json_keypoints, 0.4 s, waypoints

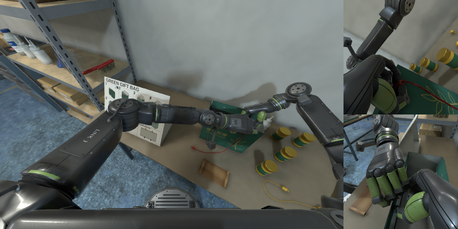R 385 -337 973, -51 27 -82, 47 88 0, 11, tips 11 29 124, 15 67 125, 6 43 73, -9 40 65, -21 40 58. L 371 -332 961, 22 -61 -76, 35 78 -52, 2, tips 20 -34 106, 20 -57 107, 6 -45 63, -10 -43 56, -22 -42 51. Base. Head 0 50. Camera 100 -4 1410, 64 0 -77, 0 -100 0
{"right": {"points": [446.1, -369.0, 1070.8, 377.5, -350.6, 972.8, 391.9, -323.3, 972.7], "thumb": [11.4, 28.9, 123.6], "index": [14.8, 66.5, 124.7], "middle": [6.4, 42.9, 73.0], "ring": [-9.4, 40.1, 64.6], "little": [-20.9, 39.6, 58.2]}, "left": {"points": [344.4, -259.0, 1052.5, 375.1, -323.8, 955.7, 367.4, -340.9, 967.2], "thumb": [19.9, -34.1, 105.6], "index": [19.7, -57.5, 107.2], "middle": [6.3, -44.9, 62.8], "ring": [-9.9, -42.7, 56.0], "little": [-21.7, -41.8, 51.2]}, "base": [0.0, 0.0, 0.000], "head": [-0.001, 0.871]}

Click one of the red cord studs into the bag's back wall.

{"right": {"points": [442.5, -366.0, 1069.2, 372.8, -348.6, 971.6, 388.3, -319.1, 971.5], "thumb": [14.5, 26.7, 124.3], "index": [15.4, 66.5, 124.9], "middle": [6.3, 43.1, 73.3], "ring": [-9.5, 40.5, 64.1], "little": [-21.5, 39.8, 57.6]}, "left": {"points": [351.7, -261.7, 1053.4, 381.7, -326.9, 956.7, 374.8, -342.8, 967.4], "thumb": [18.6, -42.1, 101.8], "index": [20.5, -48.5, 102.8], "middle": [6.2, -44.9, 62.7], "ring": [-10.0, -42.8, 55.8], "little": [-21.8, -41.7, 51.0]}, "base": [0.1, 0.0, 0.000], "head": [0.000, 0.871]}
